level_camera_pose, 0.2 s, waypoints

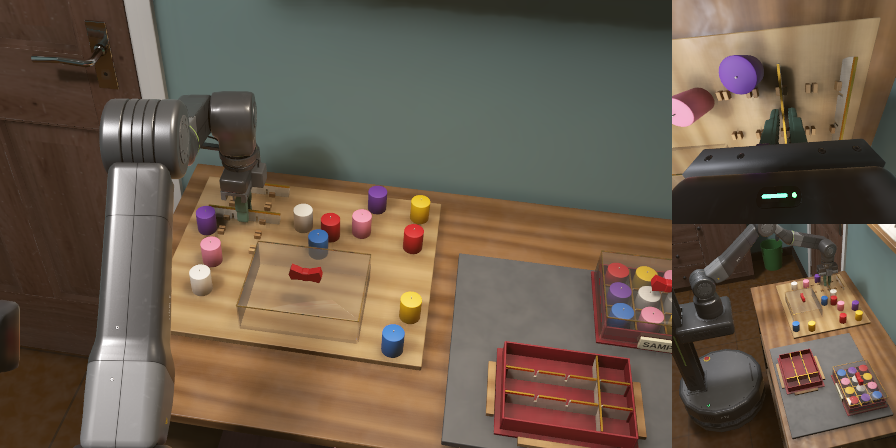R -167 1033 1141, 0 100 0, 17 0 99, 13. Base. Camera 1066, 0 68 73, 100 -1 0
R458758535500600500517500599013 B500500500

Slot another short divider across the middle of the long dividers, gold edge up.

R458759535
